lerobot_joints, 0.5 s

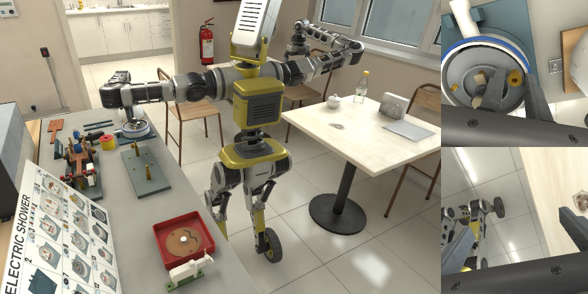R joints 32 103 -8 119 -68 105 -153, 288 -404 241, 0 0 -100, 0 -100 0, 110. L joints 16 90 -21 103 89 -85 84, 352 473 68, 0 0 -100, 94 -33 0, 25. Torso joints 390. Base. Camera -966 480 697, 79 -29 -54, -34 -94 -1
{"right_j1.pos": 31.6, "right_j2.pos": 103.2, "right_j3.pos": -8.4, "right_j4.pos": 118.7, "right_j5.pos": -68.0, "right_j6.pos": 104.8, "right_j7.pos": -153.0, "right_grip.pos": 100, "left_j1.pos": 16.1, "left_j2.pos": 90.3, "left_j3.pos": -21.4, "left_j4.pos": 103.5, "left_j5.pos": 89.1, "left_j6.pos": -85.0, "left_j7.pos": 83.9, "left_grip.pos": 22, "t1.pos": 389.6, "forward.pos": 0.0, "left.pos": 0.0, "turn_left.pos": 0.0}

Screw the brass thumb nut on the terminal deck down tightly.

{"right_j1.pos": 31.5, "right_j2.pos": 103.2, "right_j3.pos": -8.2, "right_j4.pos": 118.7, "right_j5.pos": -68.0, "right_j6.pos": 104.9, "right_j7.pos": -153.0, "right_grip.pos": 100, "left_j1.pos": 16.0, "left_j2.pos": 90.2, "left_j3.pos": -21.5, "left_j4.pos": 103.5, "left_j5.pos": 88.9, "left_j6.pos": -84.8, "left_j7.pos": 44.8, "left_grip.pos": 0, "t1.pos": 389.6, "forward.pos": 0.0, "left.pos": 0.0, "turn_left.pos": 0.0}
